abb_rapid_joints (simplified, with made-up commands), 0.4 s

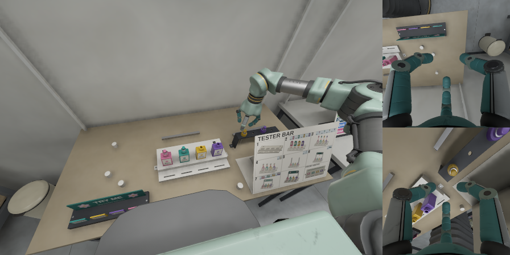R joints 92 56 -103 90 -117 94 -13, 515 -381 1017, 0 0 -100, -95 -30 0, 46, tips 0 -31 147, 27 16 147, -26 15 146. L joints 123 83 -96 114 -135 148 88, 335 460 1223, -1 0 -100, -42 91 0, 58, tips 0 37 147, 32 -18 146, -33 -18 147. Torso joints 484. Base. Head -12 48. Camera 103 -16 1518, 66 -14 -74, -21 -98 0
T_ROB_R: MoveAbsJ [91.7,56.5,-102.6,89.8,-117.3,94.2,-12.8], v10, fine, tool0;
T_ROB_R: g_MoveTo 45.6;
T_ROB_R: Set_thumb [0.0,-30.9,146.6];
T_ROB_R: Set_index [27.1,15.5,146.6];
T_ROB_R: Set_middle [-26.3,15.0,146.4];
T_ROB_L: MoveAbsJ [122.8,83.0,-95.7,113.6,-135.1,148.3,88.3], v10, fine, tool0;
T_ROB_L: g_MoveTo 57.9;
T_ROB_L: Set_thumb [0.0,37.1,146.8];
T_ROB_L: Set_index [31.7,-18.1,146.3];
T_ROB_L: Set_middle [-32.6,-17.8,146.5];
Set_torso [483.6];
Set_base [0.0,0.0,0.0];
Set_head [-11.9,47.6];

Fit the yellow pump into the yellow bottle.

T_ROB_R: MoveAbsJ [88.3,56.9,-103.9,83.8,-115.7,89.0,-28.9], v150, fine, tool0;
T_ROB_R: g_MoveTo 45.9;
T_ROB_R: Set_thumb [0.0,-30.6,146.5];
T_ROB_R: Set_index [27.2,15.6,146.5];
T_ROB_R: Set_middle [-25.9,14.9,146.2];
T_ROB_L: MoveAbsJ [122.7,82.9,-95.7,113.6,-135.1,148.3,88.3], v10, fine, tool0;
T_ROB_L: g_MoveTo 58.2;
T_ROB_L: Set_thumb [0.0,37.5,146.1];
T_ROB_L: Set_index [32.5,-17.4,146.7];
T_ROB_L: Set_middle [-33.1,-17.9,146.3];
Set_base [0.0,0.1,0.0];
